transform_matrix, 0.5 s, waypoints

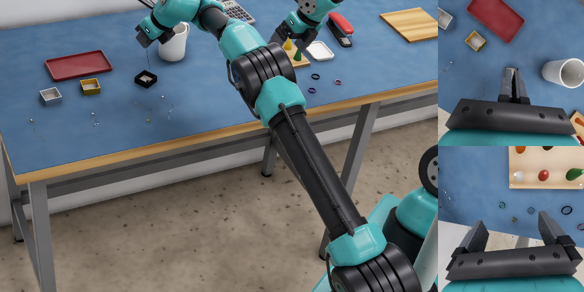R 570 -395 136, 34 14 -93, -32 -91 -26, 94. L 858 -133 150, 55 -1 -83, -1 -100 1, 4. Camera -116 1078 1162, 38 -65 -66, -81 -57 9
right matrix: 0.881 -0.324 0.344 0.570 -0.390 -0.910 0.143 -0.395 0.266 -0.260 -0.928 0.136; gripper: 0.094
left matrix: 0.834 -0.011 0.552 0.858 -0.006 -1.000 -0.011 -0.133 0.552 0.006 -0.834 0.150; gripper: 0.004

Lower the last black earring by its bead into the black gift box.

right matrix: 0.881 -0.325 0.343 0.570 -0.391 -0.909 0.143 -0.395 0.266 -0.260 -0.928 0.136
left matrix: 0.833 -0.047 0.551 0.862 -0.036 -0.999 -0.031 -0.147 0.552 0.006 -0.834 0.151; gripper: 0.000
